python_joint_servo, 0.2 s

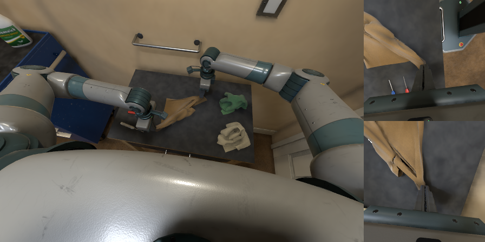R joints 66 18 -88 86 68 -83 -19, 598 -35 805, -1 1 -100, 100 -2 -1, 2. L joints 58 47 -96 139 54 -88 3, 343 195 821, -1 0 -100, -100 2 1, 2. Torso joints 768. Base. Camera 115 11 1470, 41 6 -91, 15 -99 0
right.servo_j([1.153, 0.309, -1.529, 1.507, 1.190, -1.457, -0.340])
right.gripper.move(0.002)
left.servo_j([1.017, 0.821, -1.678, 2.424, 0.939, -1.530, 0.047])
left.gripper.move(0.002)
torso.move(0.768)
base.move(0.000, 0.000, 0.000)

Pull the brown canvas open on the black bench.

right.servo_j([1.152, 0.313, -1.530, 1.514, 1.184, -1.454, -0.337])
right.gripper.move(0.018)
left.servo_j([1.032, 0.796, -1.666, 2.401, 0.966, -1.537, 0.042])
left.gripper.move(0.003)
